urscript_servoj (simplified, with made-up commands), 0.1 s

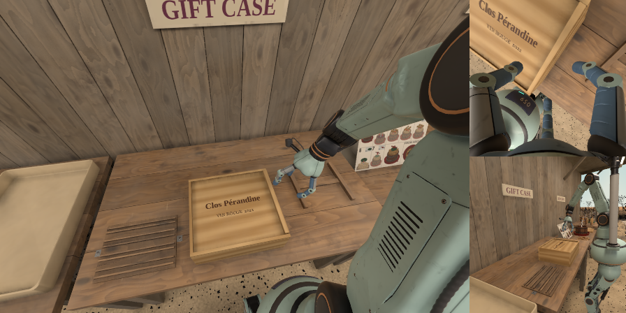R joints 22 13 124 29 50 46, 356 -55 1023, 1 36 -93, 1 -93 -36, 88, tips 0 -53 147, 45 26 147, -45 26 147. Torso joints 314. Base. Camera 46 196 1563, 65 -12 -75, -18 -98 0
servoj([0.3891, 0.2333, 2.1688, 0.5035, 0.8691, 0.8075])
rq_move(96)
set_thumb([0.000, -0.053, 0.147])
set_index([0.045, 0.026, 0.147])
set_middle([-0.045, 0.026, 0.147])
set_torso([0.314])
set_base([0.000, 0.000, 0.0000])

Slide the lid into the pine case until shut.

servoj([0.3921, 0.2309, 2.1645, 0.4988, 0.8784, 0.8111])
rq_move(95)
set_base([0.000, 0.000, -0.0002])
